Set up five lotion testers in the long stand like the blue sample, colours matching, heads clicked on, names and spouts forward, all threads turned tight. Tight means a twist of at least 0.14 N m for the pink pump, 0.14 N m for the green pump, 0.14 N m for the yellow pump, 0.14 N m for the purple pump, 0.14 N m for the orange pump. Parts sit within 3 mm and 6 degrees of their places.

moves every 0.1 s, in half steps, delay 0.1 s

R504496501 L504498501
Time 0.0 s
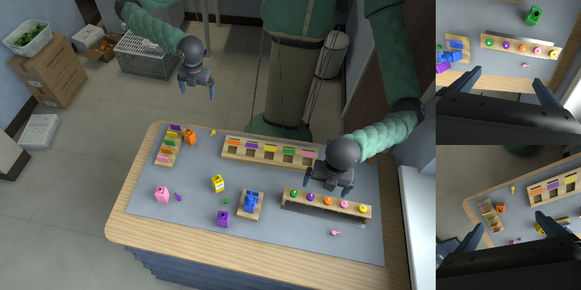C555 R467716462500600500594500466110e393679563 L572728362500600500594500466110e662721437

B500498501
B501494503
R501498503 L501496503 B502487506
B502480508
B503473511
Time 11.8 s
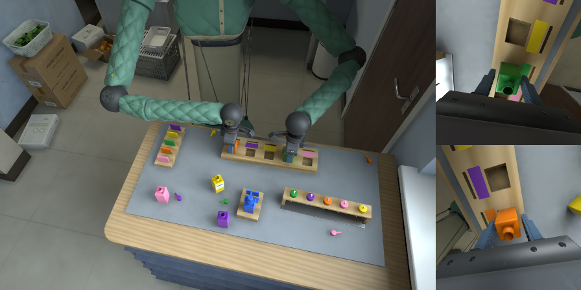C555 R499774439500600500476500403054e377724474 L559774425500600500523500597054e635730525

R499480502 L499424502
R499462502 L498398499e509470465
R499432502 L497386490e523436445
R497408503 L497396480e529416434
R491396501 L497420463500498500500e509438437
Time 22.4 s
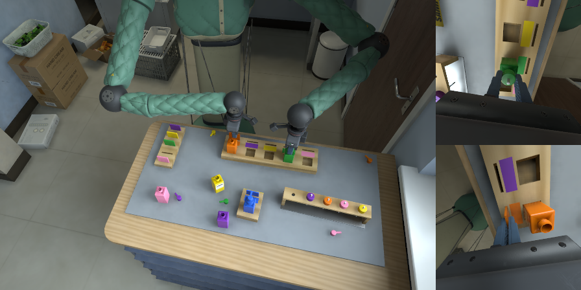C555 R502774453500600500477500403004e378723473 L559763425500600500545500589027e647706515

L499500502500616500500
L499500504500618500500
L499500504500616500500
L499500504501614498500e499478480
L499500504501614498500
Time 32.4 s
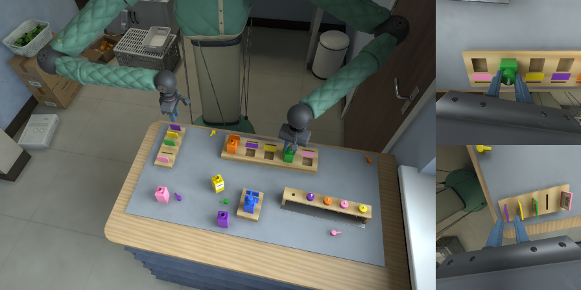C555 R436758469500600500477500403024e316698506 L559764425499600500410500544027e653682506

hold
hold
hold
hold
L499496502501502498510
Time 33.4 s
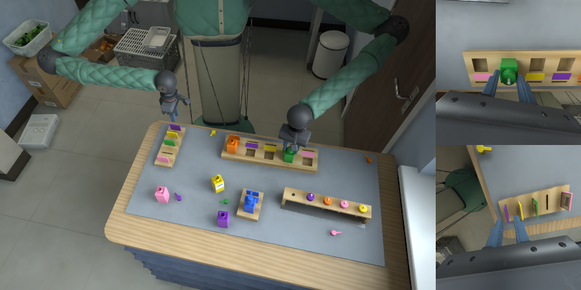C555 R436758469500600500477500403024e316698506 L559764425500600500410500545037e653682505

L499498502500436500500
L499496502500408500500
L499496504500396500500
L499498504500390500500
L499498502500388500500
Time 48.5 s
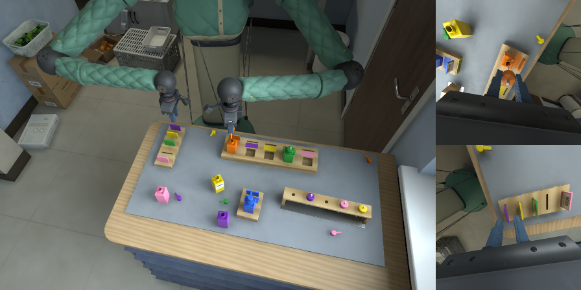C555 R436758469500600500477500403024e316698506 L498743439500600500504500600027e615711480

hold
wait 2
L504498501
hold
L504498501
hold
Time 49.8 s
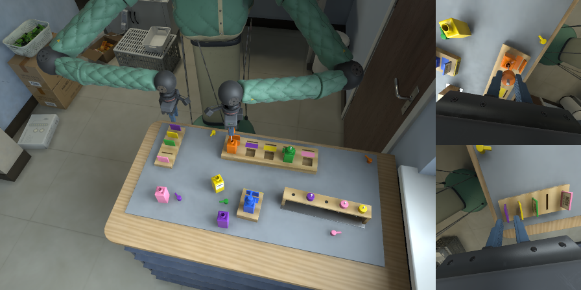C555 R436758469500600500477500403024e316698506 L498747439500600500504500600027e615713481

L501558503
L502548501e495512507
L502530501
L502518501
L501512503
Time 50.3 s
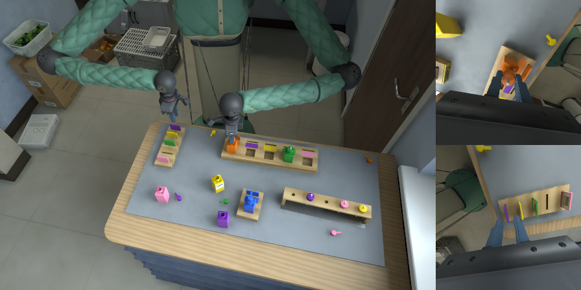C555 R436758469500600500477500403024e316698506 L498761439500600500504500600027e615717485

L501510503500506500500
L501504503500540500500
L501502503500576500500
L501502503500602500500e506458472
L501502503500612500500
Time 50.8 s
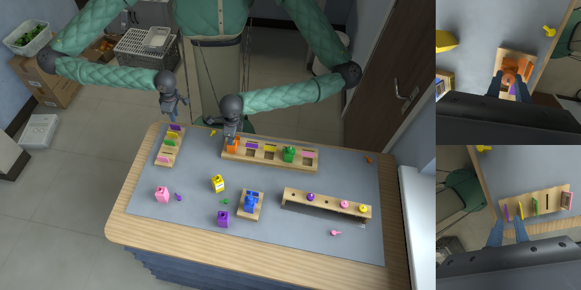C555 R436758469500600500477500403024e316698506 L498763439500600500531500595026e616715484

L501500503500614500500
L501500503500618500500e504458474
L503500503500616500500
L503500503500618500500
L503500503500614500500e498458476
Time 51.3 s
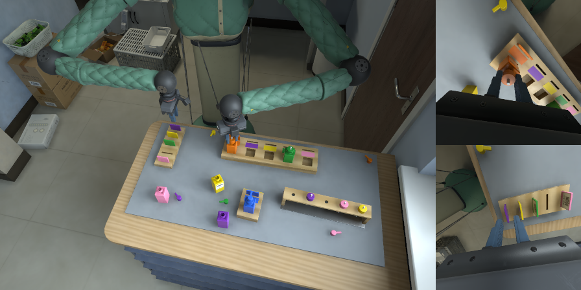C555 R436758469500600500477500403024e316698506 L498763439500600500595500531026e619703477

L503500503500616500500
L503500503500616500500
L503500503500616500500
L504500501501614498500e494462476
L502500501500616500500
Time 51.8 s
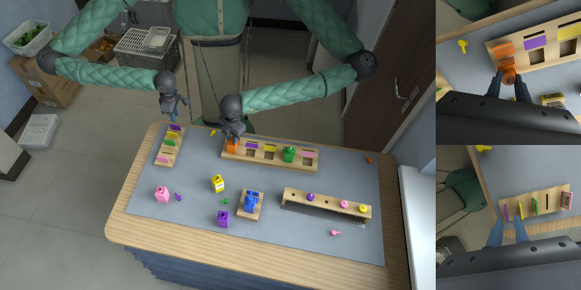C555 R436758469500600500477500403024e316698506 L499763439500600500566500425026e619693473

L502500501500616500500
L502500501498614499500e491464479
L502500501498616499500
L502500501500616500500
L502500501500616500500
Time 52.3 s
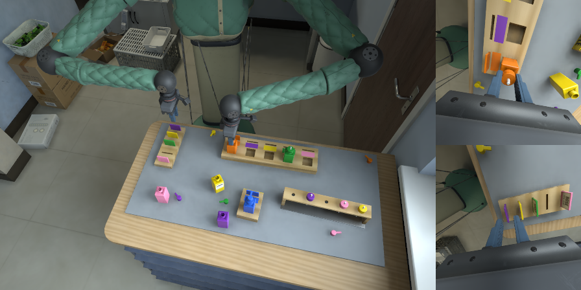C555 R436758469500600500477500403024e316698506 L499763439500600500467500406026e619683468

L502500501498616499500e490466481
L502500501498614499500
L502500501500614500500
L502500501500614500500e487468482
L502500501500618500500
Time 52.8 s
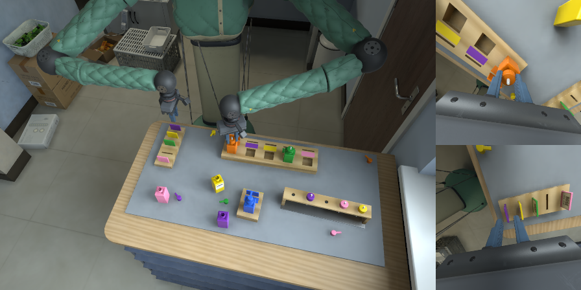C555 R436758469500600500477500403024e316698506 L499763439500600500402500483026e617674464

L500498500500614500500
L499498502500598500500
L501498503500582500500e488476487
L501498503497548501500
hold
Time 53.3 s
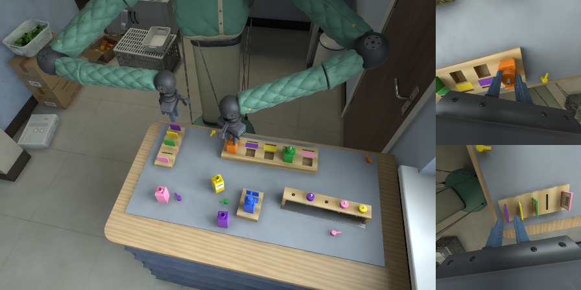C555 R436758469500600500477500403024e316698506 L499764439500600500429500570026e615666461

L501498503500502500500
hold
hold
L501498503500500500511
hold
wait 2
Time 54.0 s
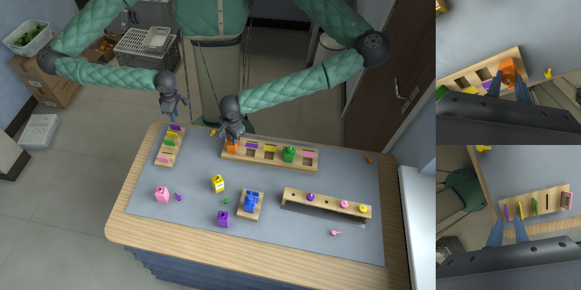C555 R436758469500600500477500403024e316698506 L499764439500600500434500575026e615665460

hold
hold
L502498501500496500500
L502498501500466500500
L501498503500428500500
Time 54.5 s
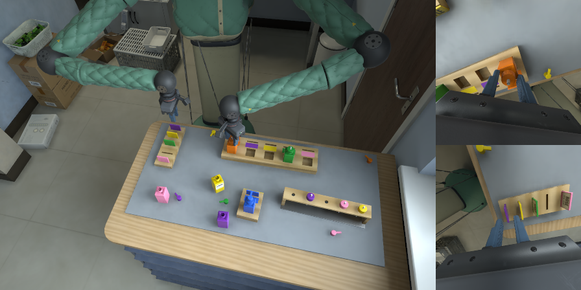C555 R436758469500600500477500403024e316698506 L499764439500600500431500573037e615665460

L501498503497404501500
L501498503498394499500e504530508
L501498503500390500500
L501498503500388500500
L501498503500386500500
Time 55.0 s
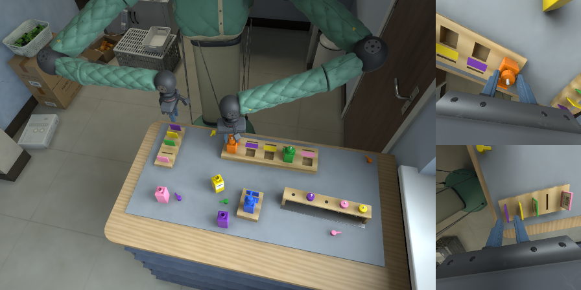C555 R436758469500600500477500403024e316698506 L499764439500600500401500489037e617672463

L501498503500388500500e501530509
L501498503500388500500
L501498503500388500500
L501498503500388500500
L502498501498388499500
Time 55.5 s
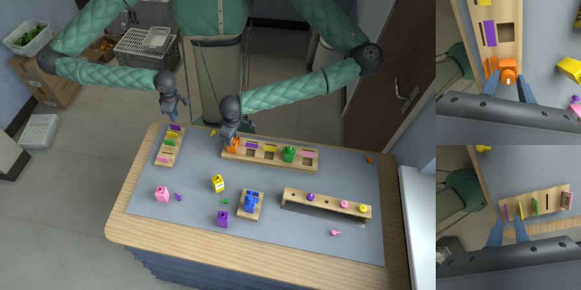C555 R436758469500600500477500403024e316698506 L498764439500600500450500414037e618681467

L501498503498386499500e498534512
L501498503500386500500
L501496503500382500500
L501498503500382500500e497540514
L501498503500382500500
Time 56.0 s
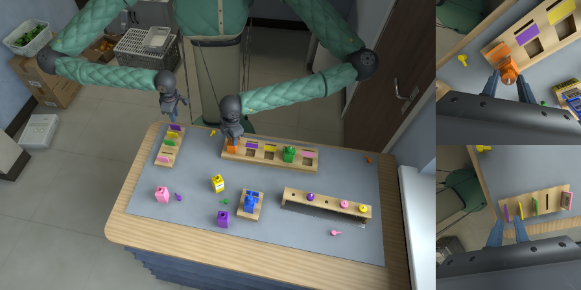C555 R436758469500600500477500403024e316698506 L499763439500600500559500419037e619691472

L501498503500382500500
L501498503500382500500e494540517
L501498503498382499500
L501498503498384499500
L501498503500382500500e491542518
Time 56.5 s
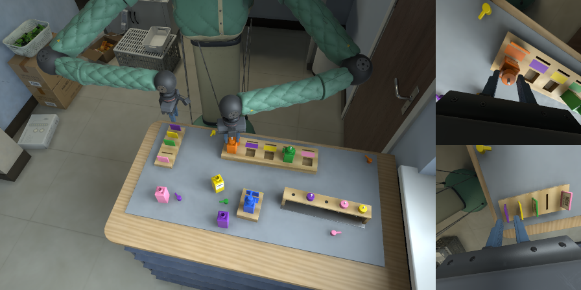C555 R436758469500600500477500403024e316698506 L499763439500600500599500515037e618702476

L502498501499384502500
L501498503498382499500
L500498504500394500500e485542518
L499498502500408500500
L502498501500434500485
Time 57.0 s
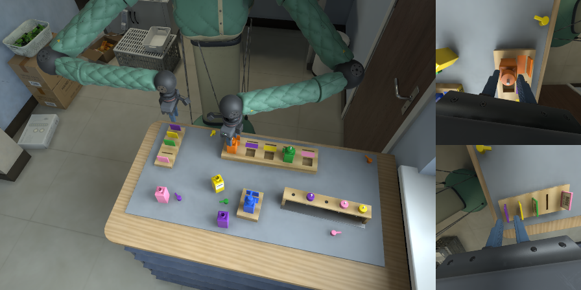C555 R436758469500600500477500403024e316698506 L499763439500600500538500592037e617713483

L501498503498470499500
hold
L501498503500500500500
L501498503500518500500
L501498503500556500494e503474482
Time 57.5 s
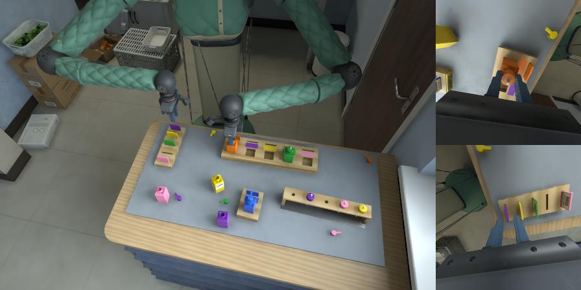C555 R436758469500600500477500403024e316698506 L499763439500600500519500598027e616717485

L501498503500588500500
L502498501500606500500
L502498501500614500500e504456474
L502498501500616500500
L501498503500616500500
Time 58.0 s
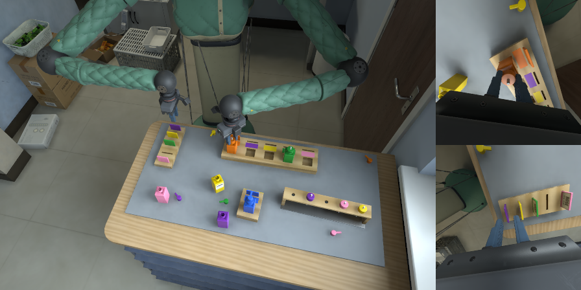C555 R436758469500600500477500403024e316698506 L499764439500600500587500549027e618707480

L501498503500616500500e501460475
L501498503500614500500
L502498501500614500500
L502498501500614500500e496460477
L501498503500616500500
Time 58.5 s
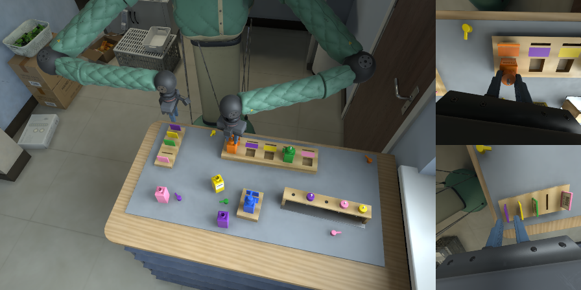C555 R436758469500600500477500403024e316698506 L499764439500600500585500447027e619697474

L501498503500614500500
L501498503500614500500
L501498503500616500500e491462478
L502498501500616500500
L502498501498616499500
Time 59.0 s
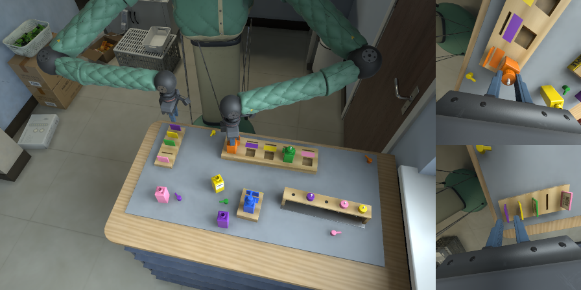C555 R436758469500600500477500403024e316698506 L499764439500600500496500400027e619687470

L501498503498616499500
L501498503500614500500e488466481
L502498501500618500500
L502498501500614500500
L501498503498614499500e487470482
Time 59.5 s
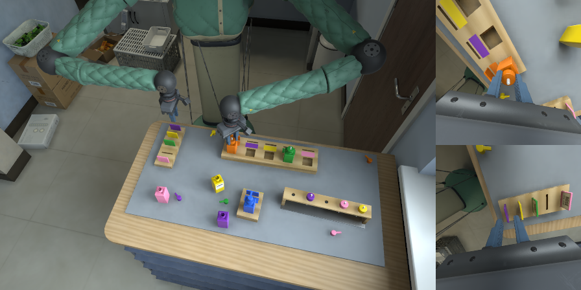C555 R436758469500600500477500403024e316698506 L499764439500600500411500455027e618677465

L501498503498616499500
L501498503500616500500
L501498503500614500500e487470484
L501498503500608500500
L502498501500594500500
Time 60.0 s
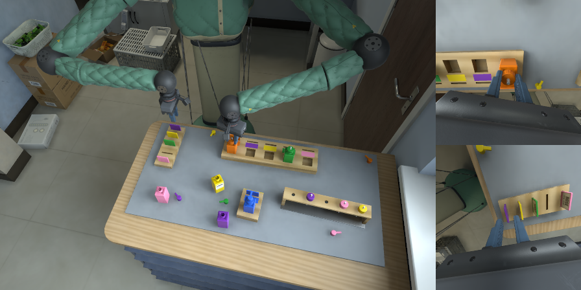C555 R436758469500600500477500403024e316698506 L499764439500600500417500555027e616669462

L502498501500568500500
L502498501500536500500
hold
hold
L501498503500500500510
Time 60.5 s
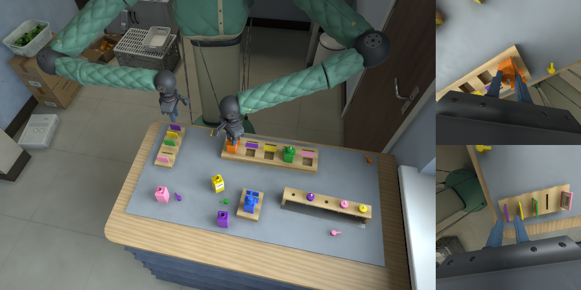C555 R436758469500600500477500403024e316698506 L499764439500600500446500584027e615665460

hold
hold
hold
L501498503500496500500
L501496503500468500500e496506499
L501496503498430499500
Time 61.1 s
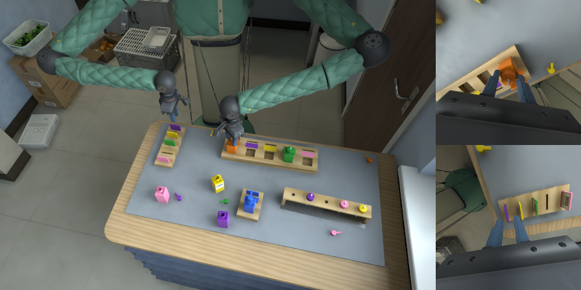C555 R436758469500600500477500403024e316698506 L498764439500600500445500583037e615665460

L503498503498402499500
L503500503499390502500
L502498501499386502500e505534510
L502498501500384500500
L499496502500386500500
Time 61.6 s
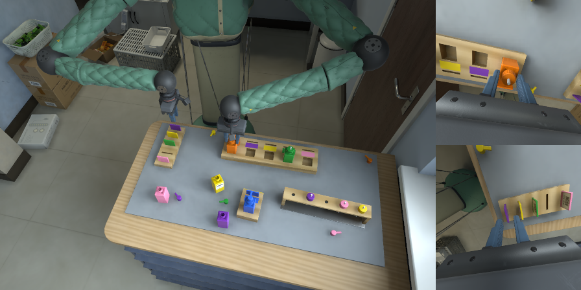C555 R436758469500600500477500403024e316698506 L499764439500600500401500513037e617671463

L501498503500384500500
L501498503500382500500e498534510
L501498503500384500500
L501496503500384500500
L503500503500386500500
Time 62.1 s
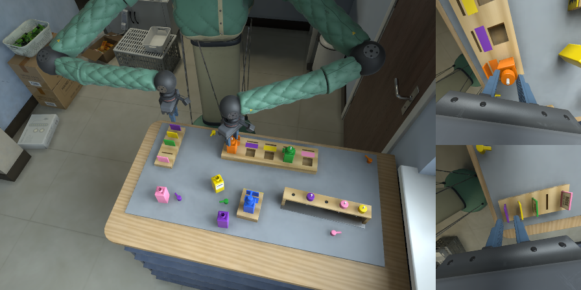C555 R436758469500600500477500403024e316698506 L498764439500600500440500420037e618680467

L501498503500386500500e496536511
L501498503500386500500
L501498503500386500500
L501500503500384500500e495538513
L499498502500384500500
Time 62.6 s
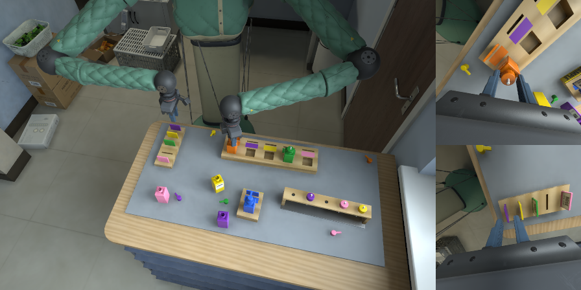C555 R436758469500600500477500403024e316698506 L499764439500600500540500408037e619690471

L500496500500384500500
L501498503500382500500e493540514
L501498503498386499500
L501498503498388499500
L501498503500384500500e491542518
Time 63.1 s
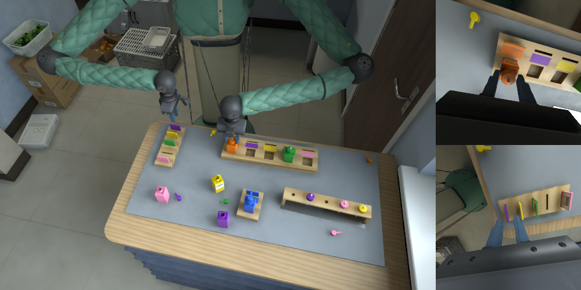C555 R436758469500600500477500403024e316698506 L499764439500600500600500490037e619700476

L501498503500386500500
L501498503500386500500
L501498503500386500500e488544521
L502498501498398499500
L501498503498416499482
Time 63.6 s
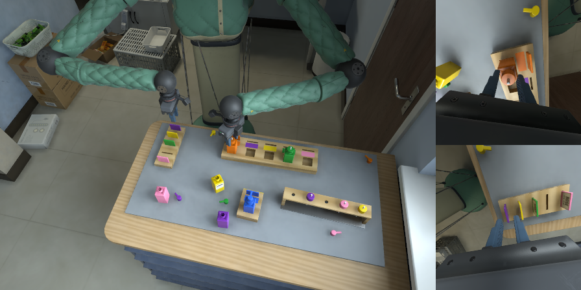C555 R436758469500600500477500403024e316698506 L499764439500600500557499582037e617712482

L501500503500446500500
L501498503499478502500
hold
L501498503500502500500
L502498501500530500500e499484485
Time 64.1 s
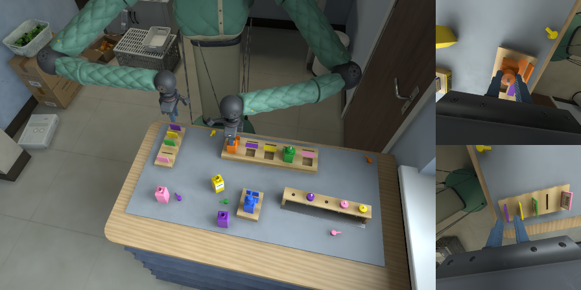C555 R436758469500600500477500403024e316698506 L499764439500600500518500598027e616717485

L502498501500566500500
L501498503500594500500
L501498503500608500500e504456474
L501498503500616500500
L501498503500614500500
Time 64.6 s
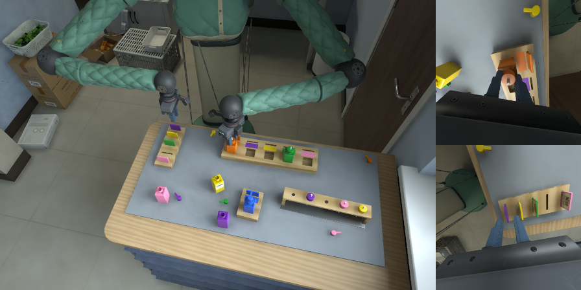C555 R436758469500600500477500403024e316698506 L499764439500600500565500576027e618709481

L501498503500614500500e501460475
L501498503500614500500
L501498503500612500500
L501498503500614500500e496460475
L501498503500614500500
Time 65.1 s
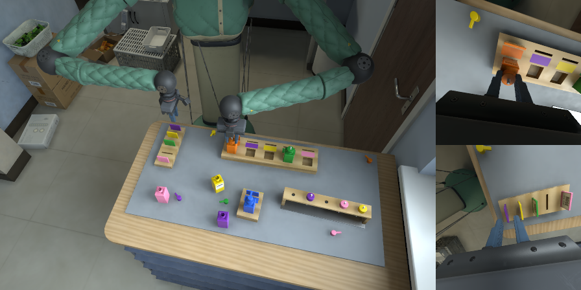C555 R436758469500600500477500403024e316698506 L499764439500600500596500470027e619698475

L501498503500614500500
L501498503500616500500
L501498503500616500500e493462478
L501498503500616500500
L502498501500616500500
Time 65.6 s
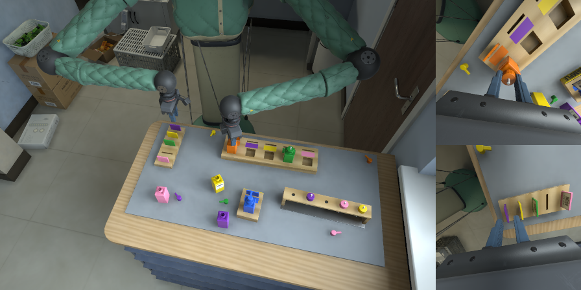C555 R436758469500600500477500403024e316698506 L499764439500600500521500402027e619688470

L502498501500614500500e490466481
L502498501500616500500
L501498503500614500500
L501498503498616499500e488468481
L501498503498616499500
